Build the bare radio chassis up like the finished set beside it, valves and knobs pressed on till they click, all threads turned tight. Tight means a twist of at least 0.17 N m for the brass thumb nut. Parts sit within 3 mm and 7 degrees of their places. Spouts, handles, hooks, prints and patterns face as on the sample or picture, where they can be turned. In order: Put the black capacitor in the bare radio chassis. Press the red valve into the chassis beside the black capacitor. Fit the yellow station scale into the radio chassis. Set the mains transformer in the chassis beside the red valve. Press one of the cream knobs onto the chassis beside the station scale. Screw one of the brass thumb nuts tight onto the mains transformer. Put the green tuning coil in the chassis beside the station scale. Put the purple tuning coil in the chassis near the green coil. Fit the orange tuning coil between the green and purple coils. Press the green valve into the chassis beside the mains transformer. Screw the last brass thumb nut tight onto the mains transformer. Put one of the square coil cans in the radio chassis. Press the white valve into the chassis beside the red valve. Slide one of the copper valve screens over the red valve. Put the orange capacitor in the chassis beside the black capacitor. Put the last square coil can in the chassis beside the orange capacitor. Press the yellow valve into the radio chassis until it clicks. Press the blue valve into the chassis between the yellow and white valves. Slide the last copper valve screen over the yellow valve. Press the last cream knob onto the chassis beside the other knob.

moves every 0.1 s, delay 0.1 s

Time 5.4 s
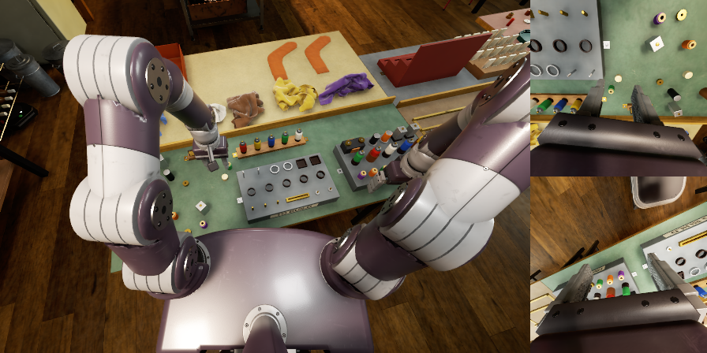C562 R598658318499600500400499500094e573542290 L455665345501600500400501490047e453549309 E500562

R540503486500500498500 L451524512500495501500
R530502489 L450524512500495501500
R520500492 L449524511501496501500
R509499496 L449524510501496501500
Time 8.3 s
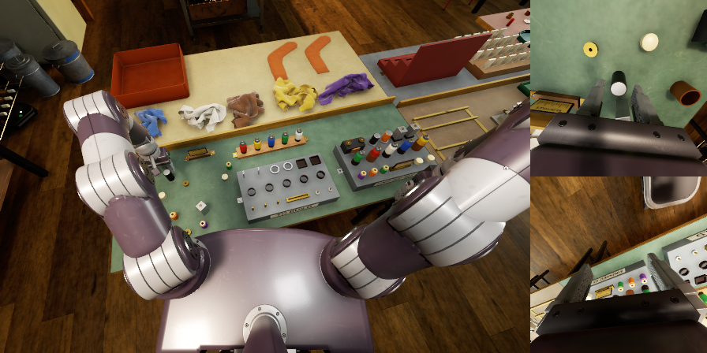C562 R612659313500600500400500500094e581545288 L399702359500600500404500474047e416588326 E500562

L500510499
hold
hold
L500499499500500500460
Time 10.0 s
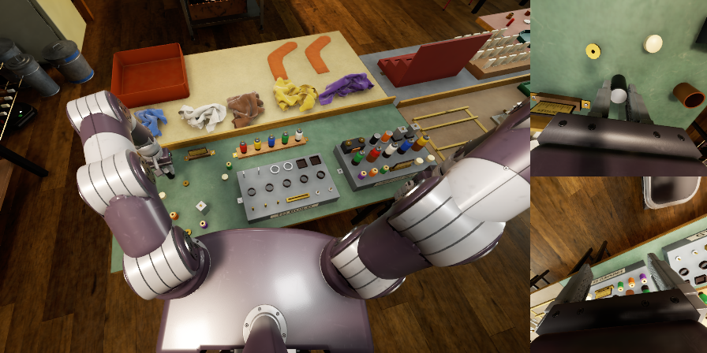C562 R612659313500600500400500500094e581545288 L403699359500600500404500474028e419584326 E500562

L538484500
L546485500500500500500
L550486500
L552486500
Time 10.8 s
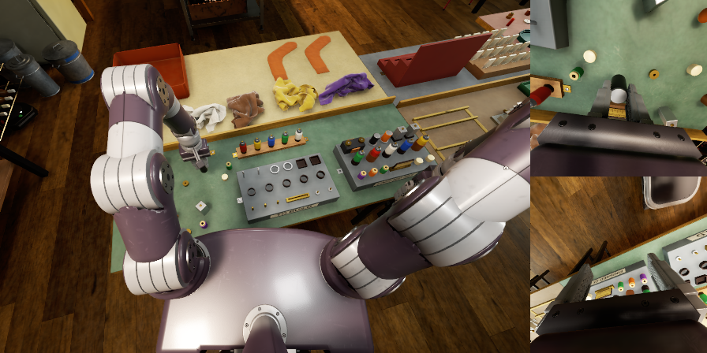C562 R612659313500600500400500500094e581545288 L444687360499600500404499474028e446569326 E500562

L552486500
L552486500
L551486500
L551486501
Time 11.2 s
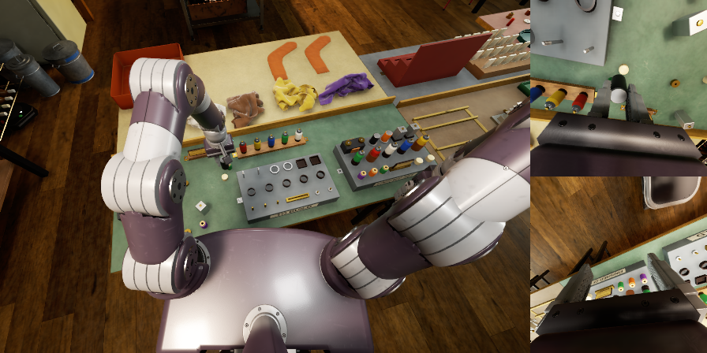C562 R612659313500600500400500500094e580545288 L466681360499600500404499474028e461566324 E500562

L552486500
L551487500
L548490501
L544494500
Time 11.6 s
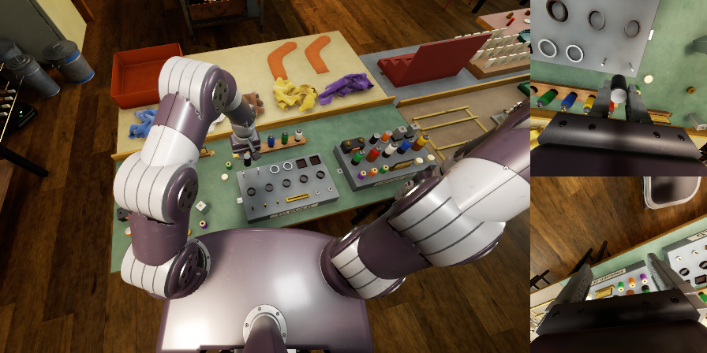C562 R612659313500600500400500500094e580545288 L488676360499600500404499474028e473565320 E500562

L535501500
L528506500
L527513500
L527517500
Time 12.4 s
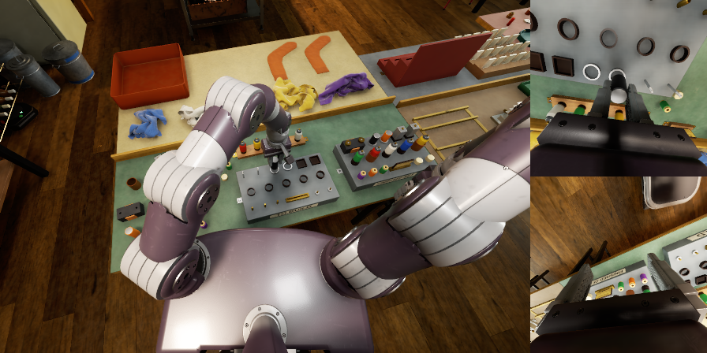C562 R612659313500600500400500500094e580544288 L510684360500600500404499474028e486575322 E500562

hold
hold
hold
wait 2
L498498499
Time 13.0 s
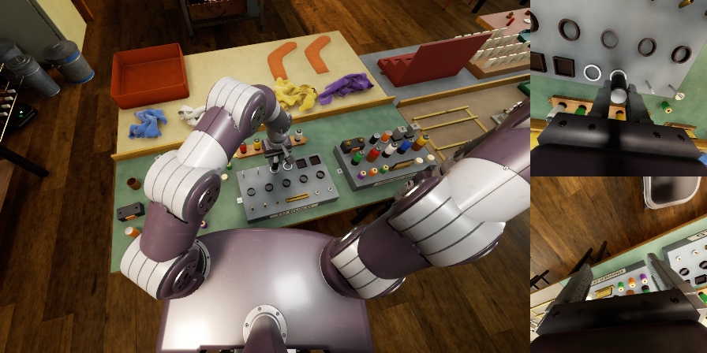C562 R612659313500600500400500500094e580545288 L510684360500600500404500474028e486575322 E500562

hold
hold
hold
L499506500
L499513501501500500500
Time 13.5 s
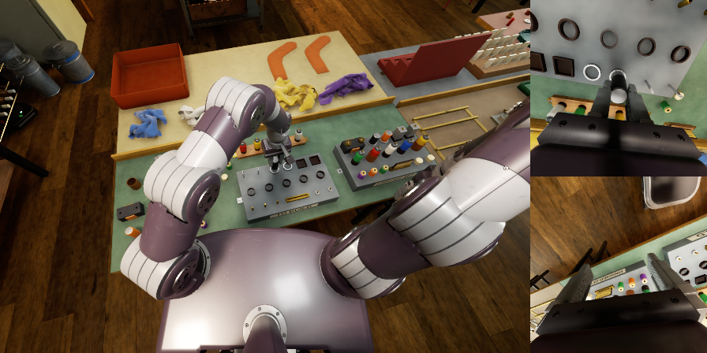C562 R612659313500600500400500500094e580545288 L510684360500600500404500474028e486576322 E500562

L499513501
L500510500
L499509498
L499509498
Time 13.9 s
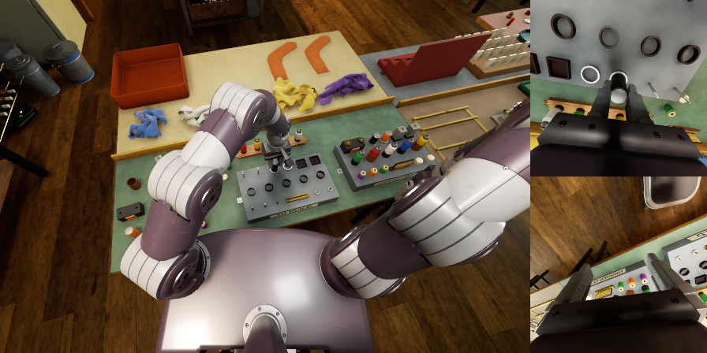C562 R612659313500600500400500500094e580544288 L510690361500600500404500474028e487579323 E500562

L499511498
L499514499
L498516499
L498516498
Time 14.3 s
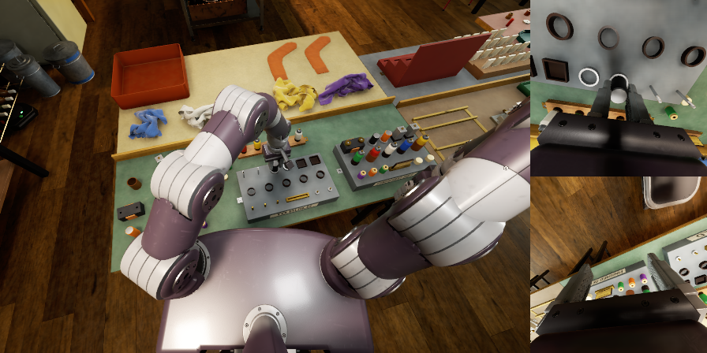C562 R612659313500600500400500500094e581545289 L510692362500600501404500474028e488581325 E500562

L498517498
hold
hold
hold
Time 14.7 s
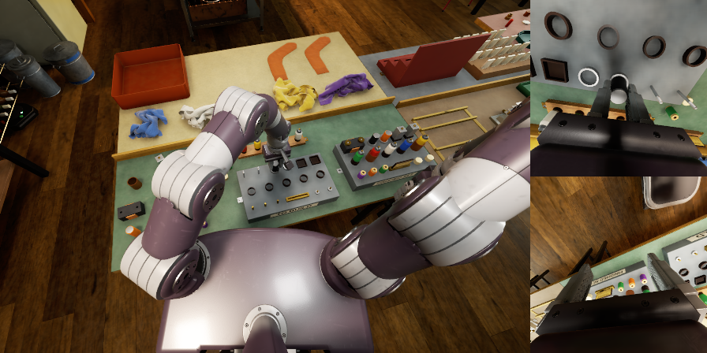C562 R612659313500600500400500500094e581545290 L510692362500600502403500474028e488582326 E500562

L499511498
L499506498
L499503498
L499500498498500500511
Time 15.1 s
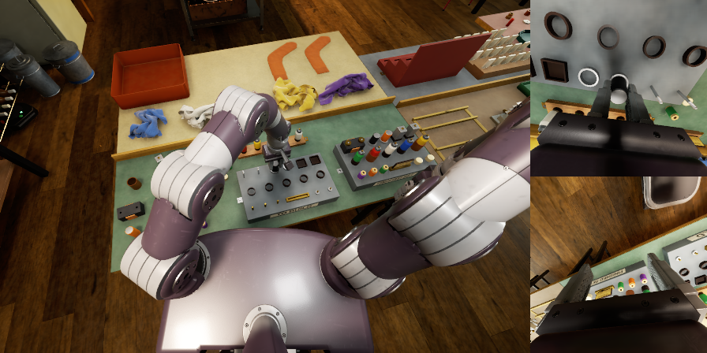C562 R612659313500600500400500500094e580545289 L510692361500600502404500474028e488581324 E500562

L499499498
hold
hold
hold
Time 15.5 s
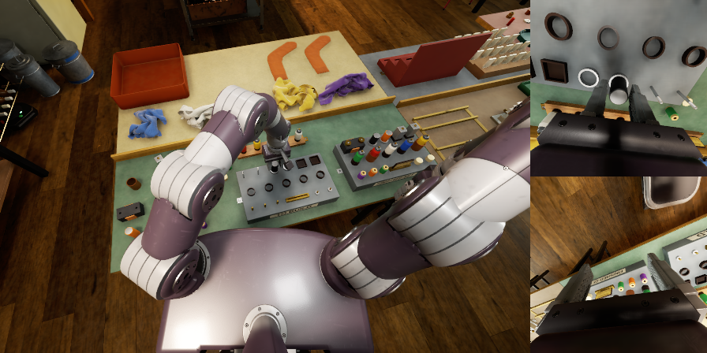C562 R612659313500600500400500500094e580544288 L510692361500600500403500474039e488581324 E500562

hold
hold
L499489499
L498478500
L495474503
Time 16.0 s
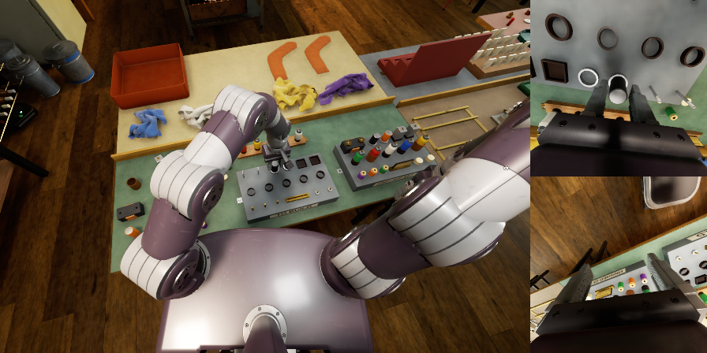C562 R612659313500600500400500500094e580544288 L510689361500600500403500474039e487577323 E500562

L491476506500500500511
L484484514
L476494521
L467503527
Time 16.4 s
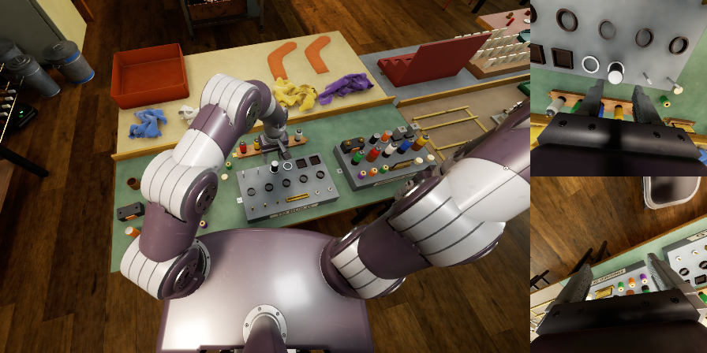C562 R612659313500600500400500500094e580544289 L505681366500600500403500474050e481574324 E500562

L462506532
L460507534
L460507534
L463506531
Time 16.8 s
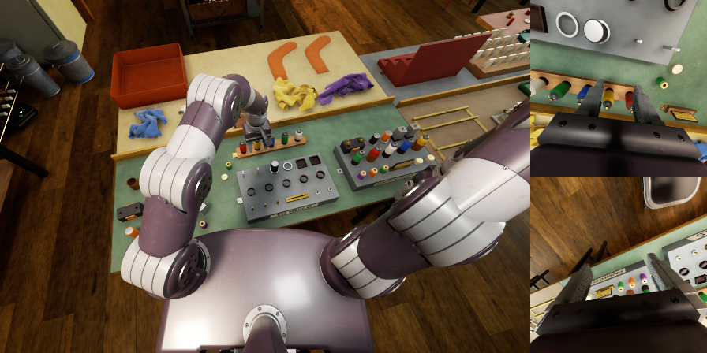C562 R612659313500600500400500500094e580544288 L489683380500600500403500474050e472582332 E500562

L468505526
L477504519
L485503513
L492501506
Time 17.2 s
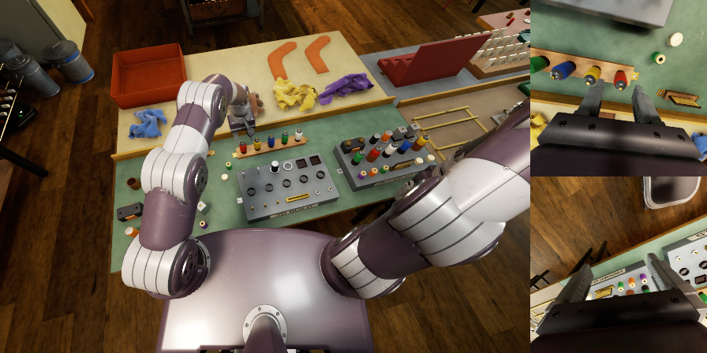C562 R612659313500600500400500500094e581545288 L477686390500600500403500474050e465588336 E500562

hold
hold
L499499499
L499501500
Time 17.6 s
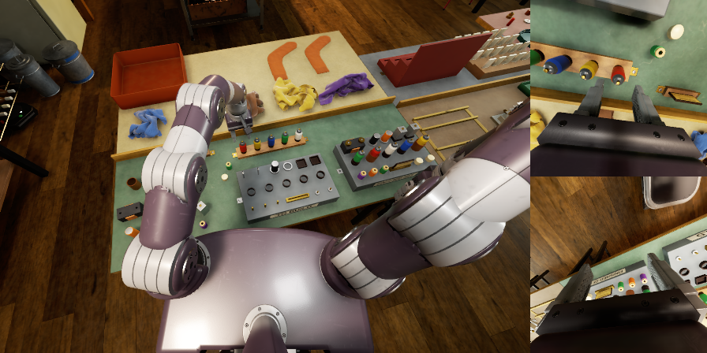C562 R612659313500600500400500500094e580545288 L476686392500600500403500474050e465589337 E500562

L499510500
L500520499
L500527498
L499530499
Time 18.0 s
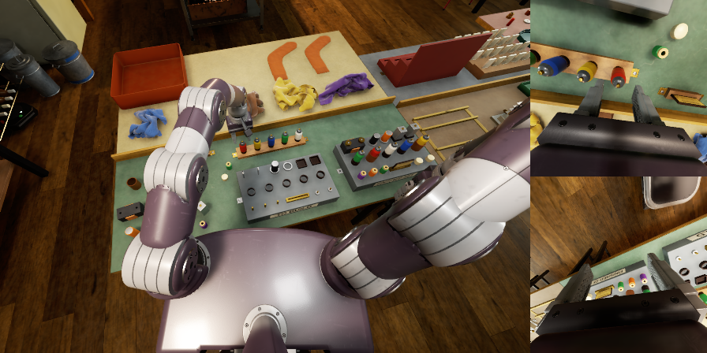C562 R612659313500600500400500500094e580545288 L476692392500600500403500474050e465595338 E500562

L499526499
L499518499
L499508499
hold
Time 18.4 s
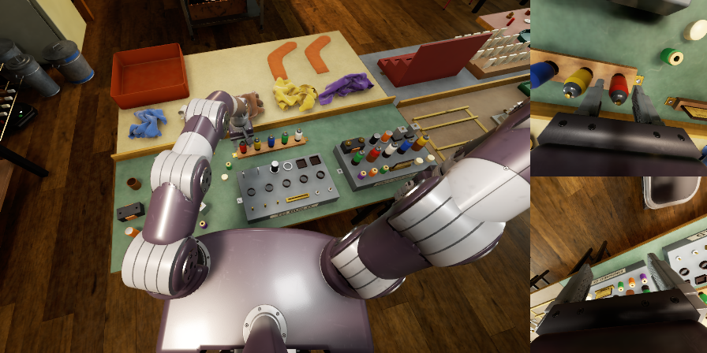C562 R612659313500600500400500500094e580545288 L476702392500600500403500474050e466602339 E500562

hold
L499499499501500500460
L499500499501500500460
L499499499500500500460
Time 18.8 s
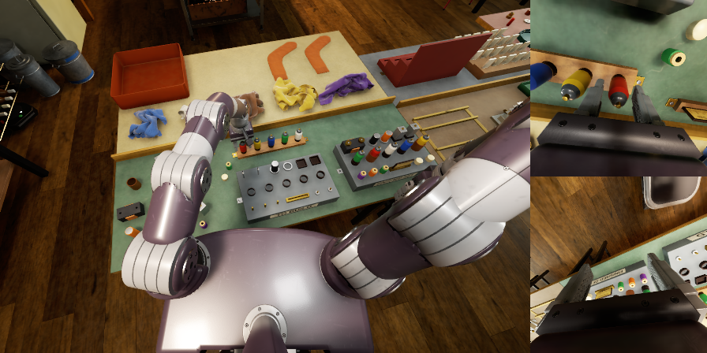C562 R612659313500600500400500500094e580545288 L476702392500600501403500474035e466602339 E500562

L499499498500500500490
L499499499500500500490
L499499499500500500490
hold
hold
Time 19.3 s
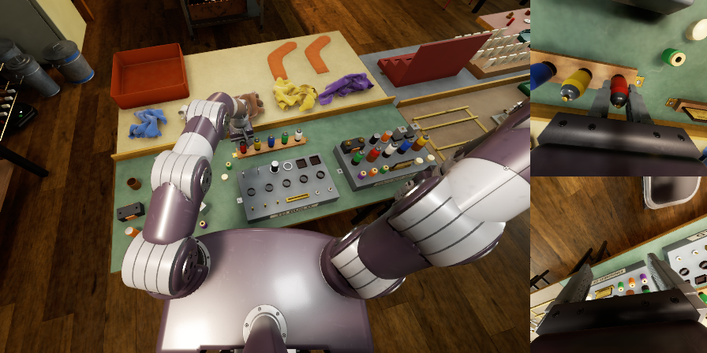C562 R612659313500600500400500500094e580545288 L476702392499600501403500474029e466602339 E500562

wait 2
L500489499
L500478498
L503470492
L507467484
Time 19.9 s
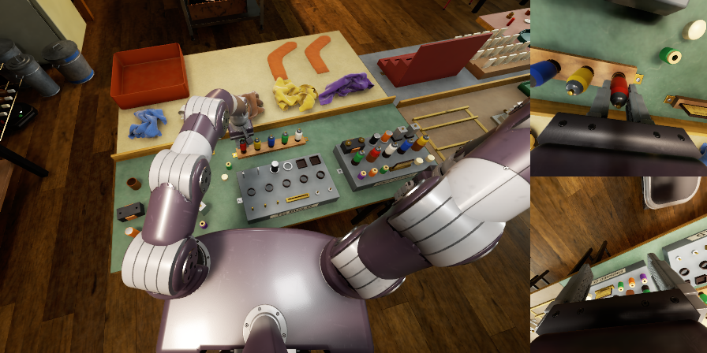C562 R612659313500600500400500500094e580545288 L476696391500600501403500474029e466594337 E500562

L514469474
L519473466
L521474461
L522474458
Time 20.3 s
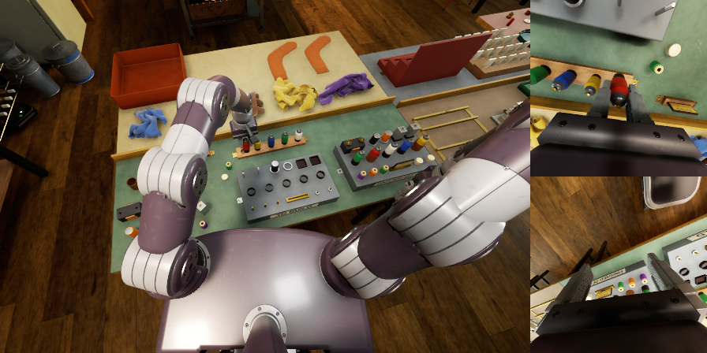C562 R612659313500600500400500500094e580545288 L483684379499600502403500474029e471577329 E500562

L521476459
L520479461
L520486462
L519494464
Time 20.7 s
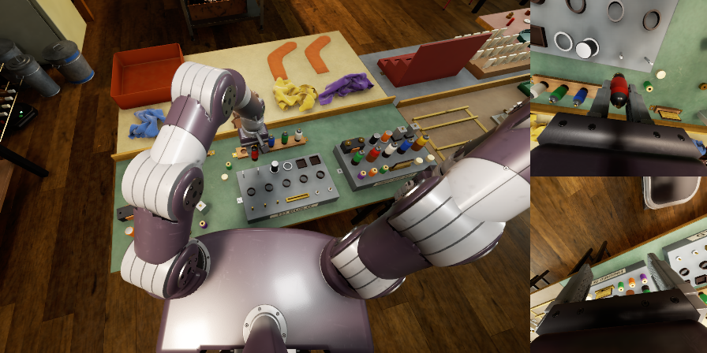C562 R612659313500600500400500500094e580545288 L492674362499600502403500474029e476564319 E500562

L516501468
L514506473
Re500501500 L514512474e514501497
L513516474
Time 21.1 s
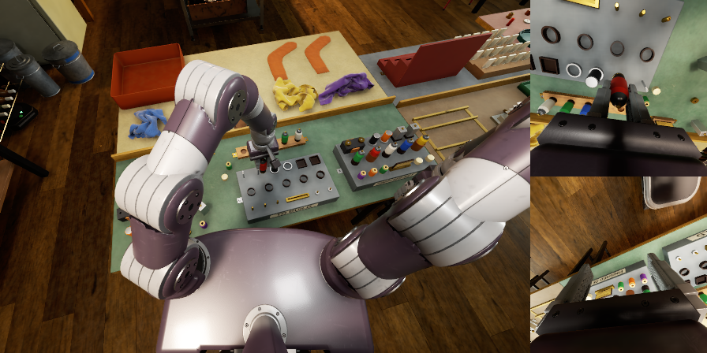C562 R612659313500600500400500500094e580545288 L499676350499600501404499474029e481562315 E500562

L510515479
L507510485
L503504491
hold
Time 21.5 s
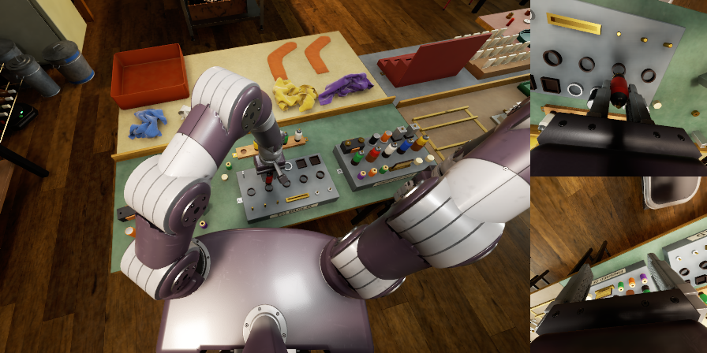C562 R612660313500600500400500500094e580545288 L504682342499600501403499474029e485565314 E500562

L499499499
hold
L499501499
L499506499
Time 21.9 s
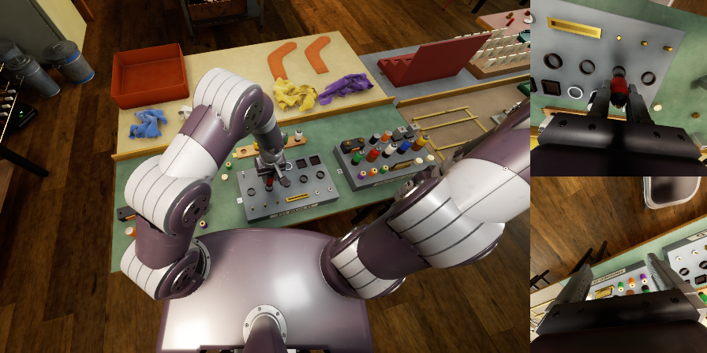C562 R612660313500600500400500500094e580545288 L504683341499600501404500474029e485565314 E500562

L499512499499500499500
L499513498
L499510499
L499508499
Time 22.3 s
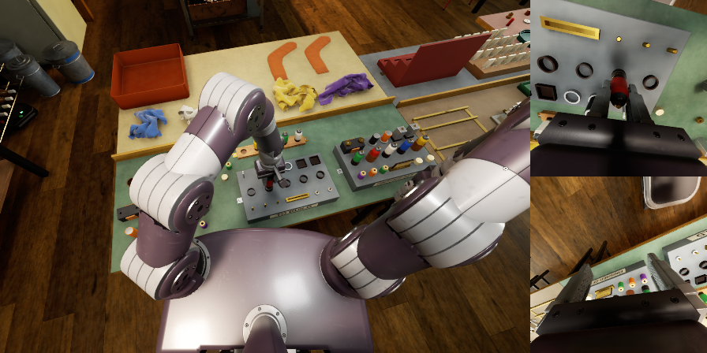C562 R612660313500600500400500500094e580545288 L504688341500600500404500474029e486569316 E500562

L499508499
L499509499
L499510499
L499511499
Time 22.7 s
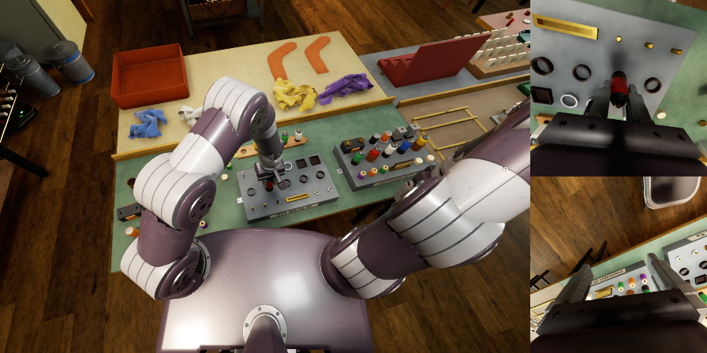C562 R612660313500600500400500500094e580545289 L504691342500600500404500474029e487571318 E500562

L499515499
hold
L499516499
hold
hold
